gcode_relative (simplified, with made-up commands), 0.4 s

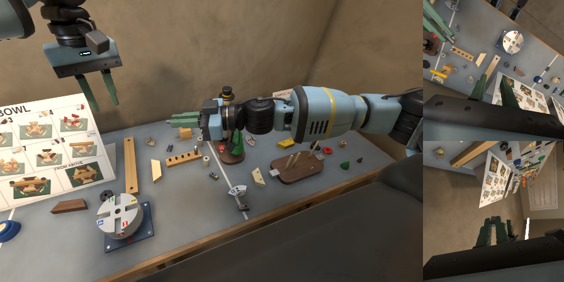R 490 -73 264, 43 89 -15, -90 43 0, 10. L 521 72 336, -8 3 -100, -27 96 5, 30. Base. Head -20 45. Camera 108 -28 570, 66 -24 -71, -35 -94 0

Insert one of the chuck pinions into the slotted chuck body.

T1 G91 G1 X6.5 Y47.5 Z7.4 A6.5 B-2.9 C-15.5 S0.0
T2 G91 G1 X11.4 Y-46.3 Z-3.2 A-0.9 B-4.3 C24.1 S30.4
